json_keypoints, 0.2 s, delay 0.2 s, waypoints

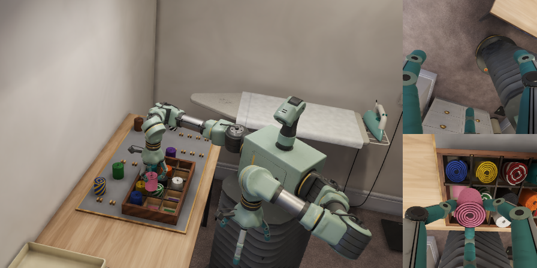R 363 -378 986, 0 0 -100, -99 -15 0, 48, tips 0 -32 146, 28 16 147, -28 16 146. L 422 164 1126, 0 1 -100, 0 -100 -1, 142, tips 0 82 147, 71 -41 147, -71 -41 147. Base. Camera 1119 604 2014, -61 -58 -54, -73 67 10
{"right": {"points": [363.5, -377.8, 1106.3, 397.0, -372.8, 986.2, 329.5, -383.4, 986.4], "thumb": [0.0, -31.9, 146.4], "index": [28.4, 16.1, 146.7], "middle": [-27.8, 15.7, 146.4]}, "left": {"points": [422.5, 162.9, 1246.0, 422.6, 82.5, 1125.6, 422.3, 244.5, 1126.4], "thumb": [0.0, 82.0, 146.6], "index": [71.1, -41.0, 146.5], "middle": [-71.1, -41.0, 146.5]}, "base": [0.0, 0.0, 0.000]}

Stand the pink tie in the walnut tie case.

{"right": {"points": [383.4, -342.6, 1076.3, 409.5, -337.3, 956.2, 356.8, -347.3, 956.3], "thumb": [0.0, -22.4, 143.5], "index": [14.8, 8.0, 141.8], "middle": [-15.4, 9.4, 141.7]}, "left": {"points": [421.9, 162.7, 1246.2, 422.2, 82.1, 1125.9, 422.0, 244.2, 1126.6]}, "base": [-0.3, 0.0, 0.000]}
